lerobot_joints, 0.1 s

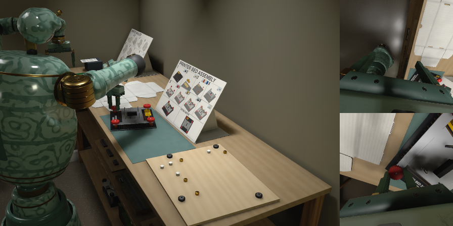R joints 107 6 -111 77 -103 85 -141, 530 2 43, 0 1 -100, 8 -100 -1, 36. L joints 142 55 -118 108 149 -109 135, 463 286 239, 0 0 -100, 78 -62 0, 110. Torso joints 259. Base. Camera -659 -1074 720, 78 48 -41, 53 -85 1
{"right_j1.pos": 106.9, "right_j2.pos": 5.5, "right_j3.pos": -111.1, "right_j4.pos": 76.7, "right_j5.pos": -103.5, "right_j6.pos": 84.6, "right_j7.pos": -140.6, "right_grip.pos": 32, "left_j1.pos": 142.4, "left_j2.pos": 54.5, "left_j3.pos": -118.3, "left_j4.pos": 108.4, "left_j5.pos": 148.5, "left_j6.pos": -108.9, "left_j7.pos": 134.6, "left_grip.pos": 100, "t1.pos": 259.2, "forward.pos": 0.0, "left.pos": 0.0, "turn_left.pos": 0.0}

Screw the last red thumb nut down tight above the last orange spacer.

{"right_j1.pos": 106.3, "right_j2.pos": 5.7, "right_j3.pos": -110.2, "right_j4.pos": 76.7, "right_j5.pos": -104.7, "right_j6.pos": 85.4, "right_j7.pos": -122.7, "right_grip.pos": 23, "left_j1.pos": 142.4, "left_j2.pos": 54.5, "left_j3.pos": -118.3, "left_j4.pos": 108.4, "left_j5.pos": 148.5, "left_j6.pos": -108.9, "left_j7.pos": 134.6, "left_grip.pos": 100, "t1.pos": 259.2, "forward.pos": -0.1, "left.pos": -0.2, "turn_left.pos": 0.0}
